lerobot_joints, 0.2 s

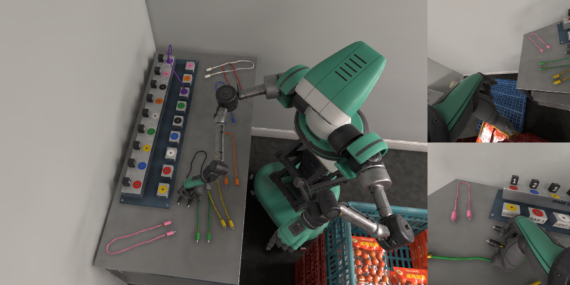R joints 91 28 -91 85 37 -74 123, 679 -76 16, 34 32 -89, 69 -73 0, 11, tips 17 28 107, 17 66 108, 6 43 74, -10 40 66, -21 39 60. L joints 113 65 -61 101 81 -97 33, 519 310 317, 0 0 -100, -100 0 0, 72, tips 15 12 123, 16 -105 124, 6 -43 74, -10 -40 66, -22 -39 60. Torso joints 191. Base. Camera 846 467 1412, -25 -45 -86, -86 51 -2
{"right_j1.pos": 91.4, "right_j2.pos": 27.8, "right_j3.pos": -90.7, "right_j4.pos": 85.0, "right_j5.pos": 37.3, "right_j6.pos": -73.5, "right_j7.pos": 122.8, "right_grip.pos": 12, "right_thumb_x.pos": 17.2, "right_thumb_y.pos": 28.2, "right_thumb_z.pos": 106.6, "right_index_x.pos": 17.4, "right_index_y.pos": 65.9, "right_index_z.pos": 107.6, "right_middle_x.pos": 6.4, "right_middle_y.pos": 43.3, "right_middle_z.pos": 73.9, "right_ring_x.pos": -9.9, "right_ring_y.pos": 40.2, "right_ring_z.pos": 66.1, "right_little_x.pos": -21.2, "right_little_y.pos": 39.0, "right_little_z.pos": 60.1, "left_j1.pos": 112.6, "left_j2.pos": 65.3, "left_j3.pos": -61.2, "left_j4.pos": 101.0, "left_j5.pos": 80.8, "left_j6.pos": -97.3, "left_j7.pos": 32.6, "left_grip.pos": 75, "left_thumb_x.pos": 15.2, "left_thumb_y.pos": 12.3, "left_thumb_z.pos": 123.0, "left_index_x.pos": 15.6, "left_index_y.pos": -105.5, "left_index_z.pos": 123.8, "left_middle_x.pos": 6.1, "left_middle_y.pos": -43.4, "left_middle_z.pos": 74.1, "left_ring_x.pos": -10.2, "left_ring_y.pos": -40.2, "left_ring_z.pos": 66.4, "left_little_x.pos": -21.6, "left_little_y.pos": -39.0, "left_little_z.pos": 59.9, "t1.pos": 191.3, "forward.pos": 0.0, "left.pos": 0.0, "turn_left.pos": 0.0}

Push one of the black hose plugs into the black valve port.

{"right_j1.pos": 91.4, "right_j2.pos": 27.9, "right_j3.pos": -90.7, "right_j4.pos": 85.2, "right_j5.pos": 37.2, "right_j6.pos": -73.6, "right_j7.pos": 122.9, "right_grip.pos": 12, "right_thumb_x.pos": 17.4, "right_thumb_y.pos": 27.8, "right_thumb_z.pos": 106.4, "right_index_x.pos": 17.4, "right_index_y.pos": 65.7, "right_index_z.pos": 107.6, "right_middle_x.pos": 6.4, "right_middle_y.pos": 43.5, "right_middle_z.pos": 73.5, "right_ring_x.pos": -9.9, "right_ring_y.pos": 40.2, "right_ring_z.pos": 65.4, "right_little_x.pos": -21.0, "right_little_y.pos": 39.0, "right_little_z.pos": 59.9, "left_j1.pos": 112.6, "left_j2.pos": 65.3, "left_j3.pos": -61.2, "left_j4.pos": 101.0, "left_j5.pos": 80.8, "left_j6.pos": -97.3, "left_j7.pos": 32.6, "left_grip.pos": 75, "left_thumb_x.pos": 15.1, "left_thumb_y.pos": 12.0, "left_thumb_z.pos": 123.1, "left_index_x.pos": 15.8, "left_index_y.pos": -105.7, "left_index_z.pos": 124.2, "left_middle_x.pos": 6.1, "left_middle_y.pos": -43.4, "left_middle_z.pos": 74.0, "left_ring_x.pos": -10.4, "left_ring_y.pos": -40.3, "left_ring_z.pos": 67.0, "left_little_x.pos": -21.3, "left_little_y.pos": -39.1, "left_little_z.pos": 59.8, "t1.pos": 191.2, "forward.pos": 0.0, "left.pos": 0.1, "turn_left.pos": 0.0}
